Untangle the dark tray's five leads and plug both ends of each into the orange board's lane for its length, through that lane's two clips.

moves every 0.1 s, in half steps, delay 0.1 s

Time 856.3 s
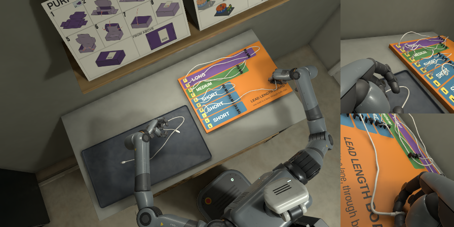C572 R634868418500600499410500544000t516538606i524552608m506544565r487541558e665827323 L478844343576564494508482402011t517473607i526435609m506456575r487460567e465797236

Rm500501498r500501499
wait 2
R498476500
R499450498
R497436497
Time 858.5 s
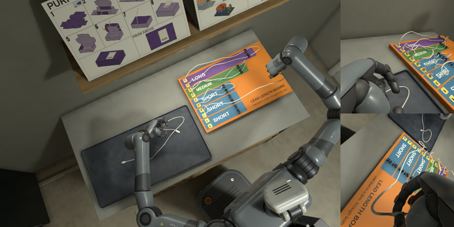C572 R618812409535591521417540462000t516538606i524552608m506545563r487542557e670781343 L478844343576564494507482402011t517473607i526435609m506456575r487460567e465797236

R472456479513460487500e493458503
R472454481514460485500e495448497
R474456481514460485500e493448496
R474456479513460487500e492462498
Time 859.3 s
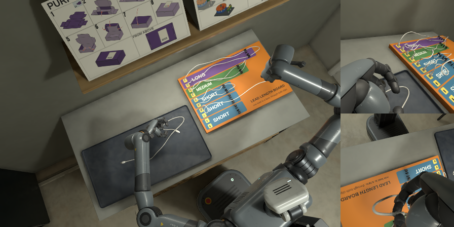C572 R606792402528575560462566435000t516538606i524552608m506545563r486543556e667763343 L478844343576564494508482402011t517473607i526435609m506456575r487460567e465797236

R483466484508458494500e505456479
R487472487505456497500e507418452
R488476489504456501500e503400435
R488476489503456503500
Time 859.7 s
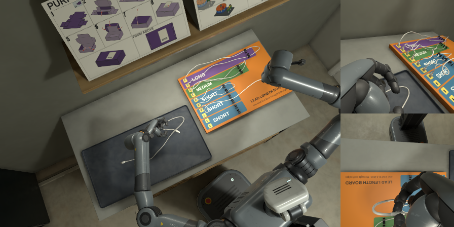C572 R601785399511569571488572432000t516538606i524552608m506545563r486543556e668752338 L478844343576564494508482402011t517473607i526435609m506456575r487460567e465797236

R488474489501454502500t506512494
R490476491502454500500
R491478494502456500500
R490478491504456501500
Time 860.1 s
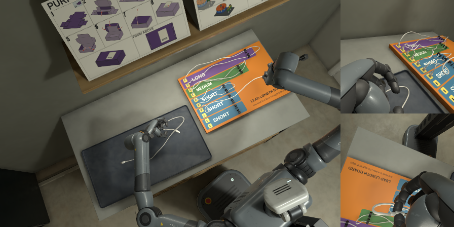C572 R597780397488568573508574433000t516538606i524552608m506545563r486543556e669741328 L478844343576564494507482402011t517473607i526435609m506456575r487460567e465797236

R488476491504454501500
R488476491502454500500
R487476493502458500500
R491482496502466500500
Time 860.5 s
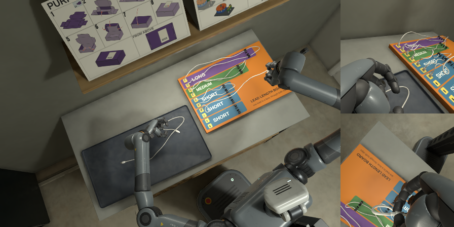C572 R594774394461565565532576443000t517538606i524552608m506545563r486543556e670740325 L478844343576564494507482402011t517473607i526435609m506456575r487460567e465797236

R495488497502476500500
R497494497502488500500
hold
R500498500500500500500
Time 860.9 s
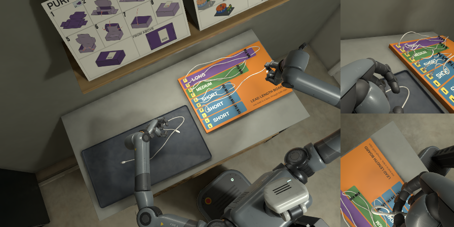C572 R592771393449564557541577451000t517538606i524552608m506545563r486543556e671740324 L478844343576564494507482402011t517473607i526435609m506456575r487460567e465797236

hold
R500498500
R493484496
R487466493501500502500
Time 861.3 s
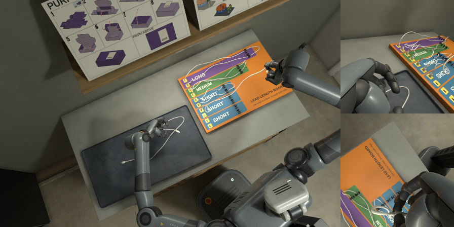C572 R592771393449564557541577451000t517538606i524552608m506545563r486543556e671740324 L478844343576564494508482402011t517473607i526435609m506456575r487460567e465797236

R482458490503500503500
R480456489503500503500
R481456491503500503500
R483456494503500503500e475564572
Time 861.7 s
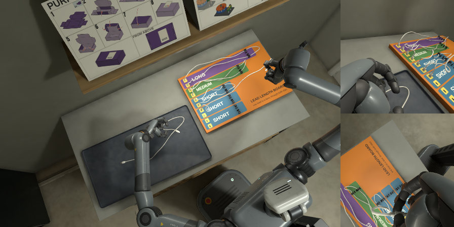C572 R588762391448562558540578452000t517538606i524552608m506545563r486543556e669745331 L478844343576564494508482402011t517473607i526435609m506456575r487460567e465797236

R483458494503500503500e462562573
R480456491505500503500e459542558
R482456490503500503500e462514538
R482456488503500503500e465496527
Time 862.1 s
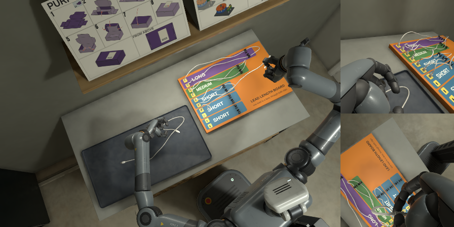C572 R584753390446560559538580454000t517538606i524552608m506545563r486543556e662757345 L478844343576564494508482402011t517473607i526435609m506456575r487460567e465797236

R484460490e474488516
R487466493503500503500e485480505
R493480496e494484499
Re499494498
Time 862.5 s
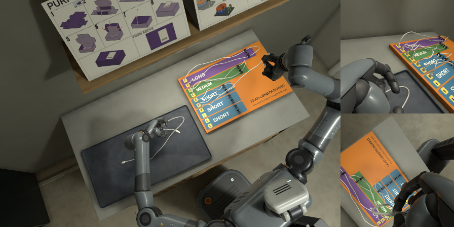C572 R580744388445557561537582456000t517538606i524552608m506545563r486543556e657754349 L478844343576564494508482402011t517473607i526435609m506456575r487460567e465797236

hold
hold
R504490501e501490496
R510482502e504486493
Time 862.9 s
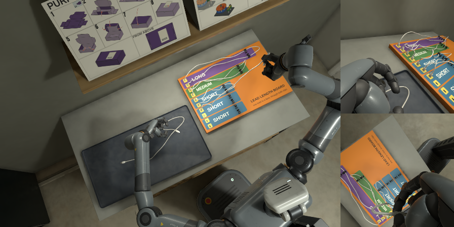C572 R580743388445557561537582456000t517538606i524552608m506545563r486543556e656754349 L478844343576564494508482402011t517473607i526435609m506456575r487460567e465797236

R512480501e507484489
R512482501498500500500e505482489
R508488502e504490493
hold
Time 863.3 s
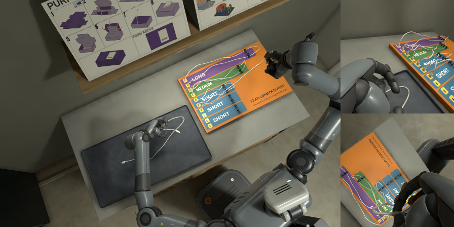C572 R582739388445557560537582456000t517538606i524552608m506545563r486543556e657750347 L478844343576564494508482402011t517473607i526435609m506456575r487460567e465797236

hold
Rt506512495i499486489
hold
R504492499e501492496
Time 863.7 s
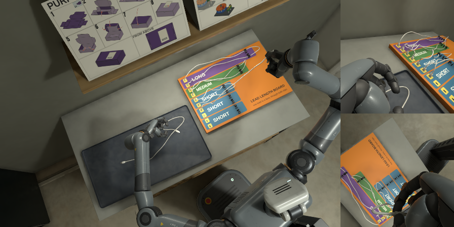C572 R583739388444558560537582456000t517538606i524552608m506545563r486543556e657750347 L478844343576564494507482402011t517473607i526435609m506456575r487460567e465797236

R508484500e502486492
R508480502e502482490
R508482502e502484490
hold
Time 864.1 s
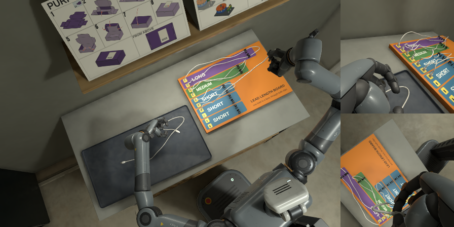C572 R584736389445557560537582456000t518537607i524552608m506545563r486543556e658747345 L478844343576564494508482402011t517473607i526435609m506456575r487460567e465797236

hold
R502498500
hold
R502502500
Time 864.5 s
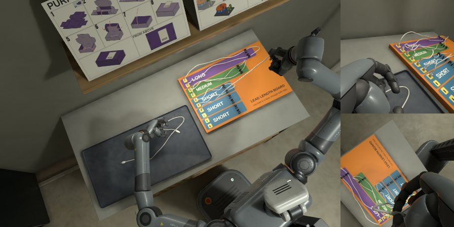C572 R585735389445558560537582456000t518537607i524552608m506545563r486543556e658746345 L478844343576564494508482402011t517473607i526435609m506456575r487460567e465797236

R512522511500502498500
R524544522499504498500
R533562533497504497500
R538572538497504497500
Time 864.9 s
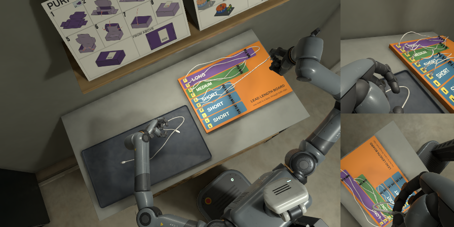C572 R587740391446558561537581455000t518537607i524552608m506545563r486543556e661747343 L478844343576564494508482402011t517473607i526435609m506456575r487460567e465797236

R540578538497504497500
R538578538497504497500
R536578537497506497500
R535580535497506497500
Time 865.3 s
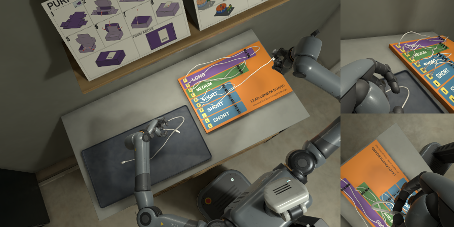C572 R596756400449561561537579452000t518537607i524552608m506545563r486543556e669750335 L478844343576564494508482402011t517473607i526435609m506456575r487460567e465797236

R532584528495506495500
R526586522493506494500
R519588517491508494500
R514590510489512493500
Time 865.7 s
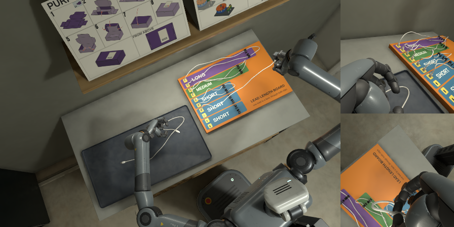C572 R603775406454565561537576447000t518537607i524552608m506545563r486543556e673750331 L478844343576564494508482402011t517473607i526435609m506456575r487460567e465797236

R506592501487512493500
R499592494488512491500
R493592484488514491500
R489588477487514493500
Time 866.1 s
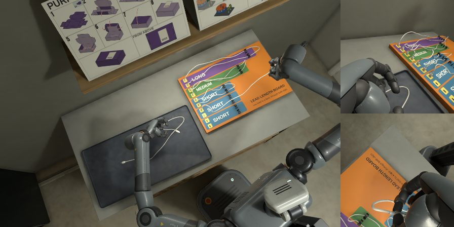C572 R605793408462571559536570439000t518537607i524552608m506545563r486543556e672751332 L478844343576564494508482402011t517473607i526435609m506456575r487460567e465797236

R485584470485512492500
R479578466485512492500
R475574459485512492500
R473568457485512492500
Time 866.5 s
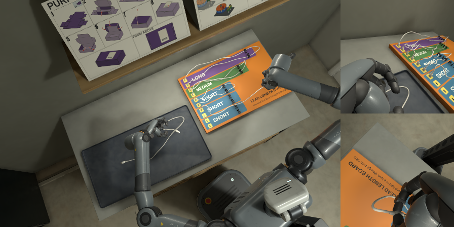C572 R602813402472579554533561428000t518537607i524552608m506545563r486543556e670753337 L478844343576564494508482402011t517473607i526435609m506456575r487460567e465797236

R470564452485510494500
R467560449485510494500
R465556449485512494500
R460556451485512494500e469518534
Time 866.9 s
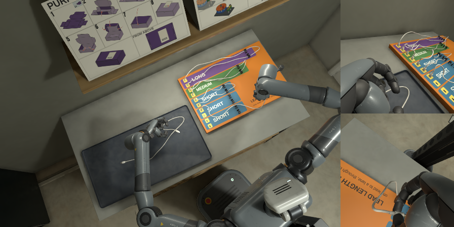C572 R595830390482587546529549418000t518537607i524552608m506545563r486543556e666757343 L478844343576564494508482402011t517473607i526435609m506456575r487460567e465797236

R457552455485510494500
R454544460484510496500
R453542464486510497500
R452536468486508497500
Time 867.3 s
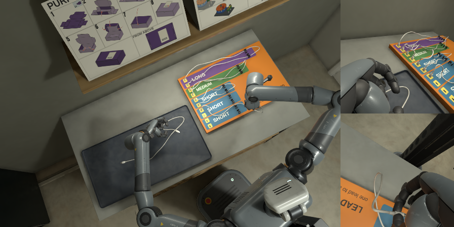C572 R586842380489592537523538411000t518537607i524552608m506545563r486543556e658762351 L478844343576564494508482402011t517473607i526435609m506456575r487460567e465797236

R450534470486508499500
R447532471486508499500
R446532475488508497500
R446532477488508497500
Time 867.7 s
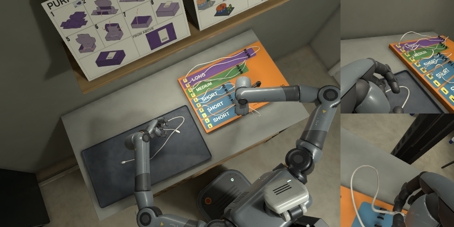C572 R575850373493596527518528406000t518537607i524552608m506545563r486543556e648768357 L478844343576564494508482402011t517473607i526435609m506456575r487460567e465797236

R449530480488508497500e452526520
R456528487490506500500e457520515
R461526493492504500500t504513494
R462524495494504501500
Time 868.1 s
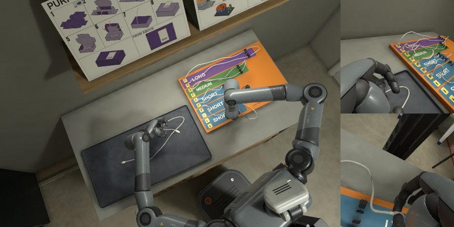C572 R564857369497598519513519403000t518537607i524552608m506545563r486543556e638774362 L478844343576564494508482402011t517473607i526435609m506456575r487460567e465797236

R464522498496504501500
R465522502496502499500
R467522502496502499500
R471520501496502501500
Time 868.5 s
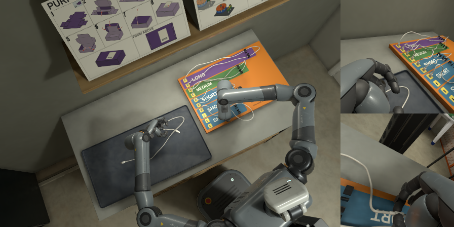C572 R556862369498599515511515402000t518537607i524552608m506545563r486543556e629780364 L478844343576564494508482402011t517473607i526435609m506456575r487460567e465797236

R484512500
hold
R500500500500500500500
hold
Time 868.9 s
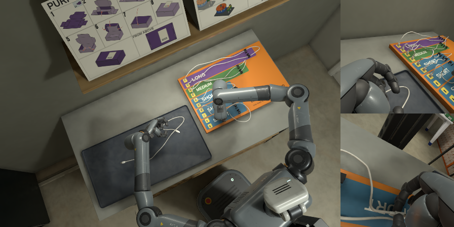C572 R551865369497599512510513401000t518537607i524552608m506545563r486543556e625782365 L478844343576564494508482402011t517473607i526435609m506456575r487460567e465797236

hold
R499494485498506500500
R500490473496512499500
R499492469494514501500
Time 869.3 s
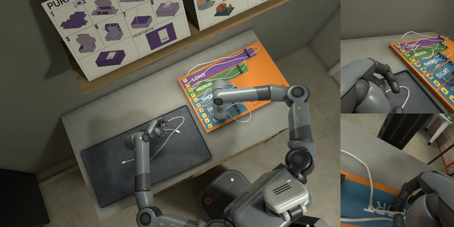C572 R551864368498599512508512401000t518537607i524552608m506545563r486543556e625782365 L478844343576564494508482402011t517473607i526435609m506456575r487460567e465797236

R499498471494514501500
R495504476496512499500
R495510478496510499500
R495512478496508501500
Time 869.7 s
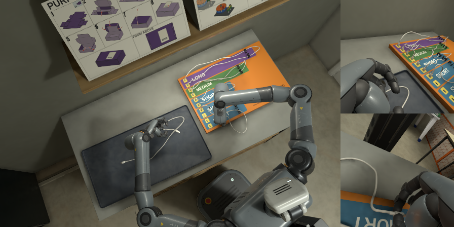C572 R551864361499600508498508400000t518537607i524552608m506545563r486543556e627782364 L478844343576564494507482402011t517473607i526435609m506456575r487460567e465797236

R496510481496508501500t503510496i499489492
R498506489t501503499i500496498
R499502496t500499500i500501500e496494501
Rt500499500i500501500
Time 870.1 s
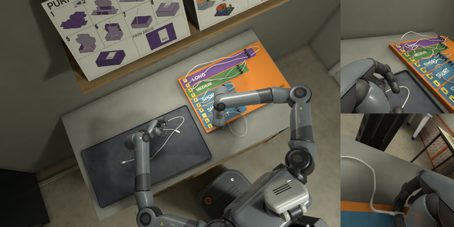C572 R550866358499600506493506400000t517537607i524552608m506545563r486543556e628784364 L478844343576564494507482402011t517473607i526435609m506456575r487460567e465797236

Rt500498500i500502500
Rt501498499i500502499
Rt501494501i501507500m500500502r500499502
Rt500491501i501511500m500499506r500499505
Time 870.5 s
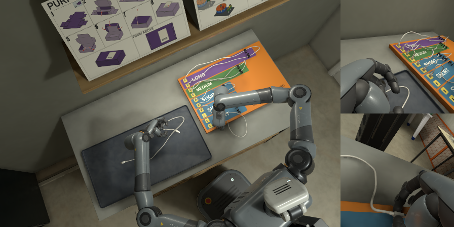C572 R550866357499600506493506400000t517534607i525554609m506545563r486543556e627783364 L478844343576564494508482402011t517473607i526435609m506456575r487460567e465797236

Rt500493501m500500506r500499505
Rt500498500m500500506r500499505
Rm500500506r500499505
Rr500499505
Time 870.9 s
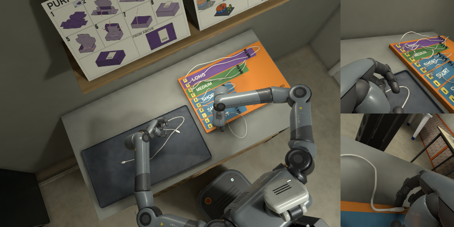C572 R550866358499600506493506400012t517527608i526565609m506545569r487542561e627783364 L478844343576564494508482402011t517473607i526435609m506456575r487460567e465797236

Rm500499504r500499504
hold
Rm500500501
R500496500
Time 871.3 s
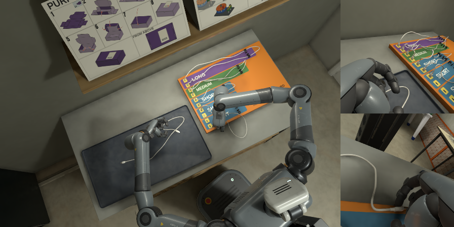C572 R550866358499600506493506400010t518528608i526565609m506543575r487540566e627783364 L478844343576564494508482402011t517473607i526435609m506456575r487460567e465797236

R502476500
R502454500
R503442503
R506440508498504500500
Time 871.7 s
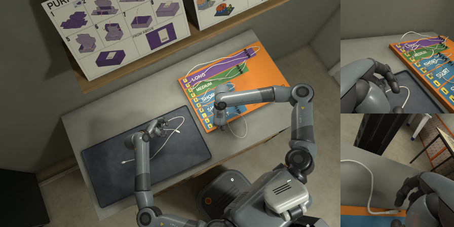C572 R550859358499600506493506400010t518528608i526565609m506544575r487540567e629780364 L478844343576564494508482402011t517473607i526435609m506456575r487460567e465797236

R513448515494518499500
R515454524490534498500
R521458532486548497500
R526458539482556496500e544470486
